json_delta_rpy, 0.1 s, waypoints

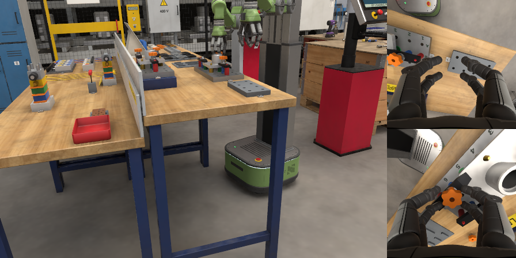R 390 25 985, 1 0 -100, 86 51 1, 38, tips 18 -28 146, 18 26 146, -18 26 146, -18 -27 146. L 471 389 1069, 0 0 -100, 0 100 0, 36, tips 19 26 146, 18 -26 146, -18 -27 147, -18 27 147. Base. Camera 1422 1514 1225, -46 -81 -37, -86 50 -4

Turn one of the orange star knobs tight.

{"right": {"position": {"x": 0.7, "y": -0.4, "z": 7.9}, "grip": 0.31, "thumb": {"thumb_x": 0.4, "thumb_y": 0.9, "thumb_z": 0.0}, "index": {"index_x": 0.0, "index_y": 0.9, "index_z": 0.5}, "middle": {"middle_x": 0.0, "middle_y": 0.8, "middle_z": 0.5}, "ring": {"ring_x": 0.0, "ring_y": -0.3, "ring_z": 0.5}}, "left": {"position": {"x": 0.5, "y": 0.0, "z": -0.2}, "rotation": {"roll": 0.1, "pitch": -0.1, "yaw": -0.2}, "grip": 0.28, "thumb": {"thumb_x": 0.0, "thumb_y": 0.1, "thumb_z": 0.0}, "index": {"index_x": 0.0, "index_y": -0.3, "index_z": 0.1}, "middle": {"middle_x": 0.0, "middle_y": 0.1, "middle_z": 0.1}, "ring": {"ring_x": 0.0, "ring_y": 0.8, "ring_z": -0.2}}, "base": {"forward": 0.1, "left": 0.2, "turn_left": 0.0}}
